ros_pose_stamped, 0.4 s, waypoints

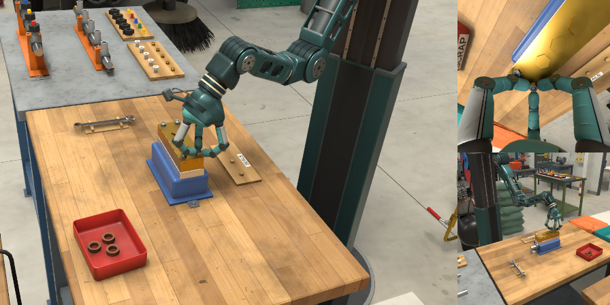R 576 -111 120, 5 -2 -100, -93 36 -5, 15, tips 0 -16 136, 14 8 136, -14 8 137. Base. Camera 1417 469 807, -72 -43 -55, -56 82 9
pose: {position: {x: 0.5757, y: -0.1114, z: 0.1198}, orientation: {x: -0.567, y: 0.823, z: -0.023, w: 0.012}}
gripper: {position: 0.0153}
thumb: {thumb_x: 0.0000, thumb_y: -0.0161, thumb_z: 0.1363}
index: {index_x: 0.0137, index_y: 0.0079, index_z: 0.1364}
middle: {middle_x: -0.0138, middle_y: 0.0080, middle_z: 0.1366}
base: {forward: 0.0000, left: 0.0000, turn_left: 0.000}

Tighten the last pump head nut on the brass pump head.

pose: {position: {x: 0.5770, y: -0.1106, z: 0.1197}, orientation: {x: -0.512, y: 0.859, z: -0.024, w: 0.010}}
gripper: {position: 0.0000}
thumb: {thumb_x: 0.0000, thumb_y: -0.0101, thumb_z: 0.1364}
index: {index_x: 0.0091, index_y: 0.0045, index_z: 0.1366}
middle: {middle_x: -0.0082, middle_y: 0.0046, middle_z: 0.1367}
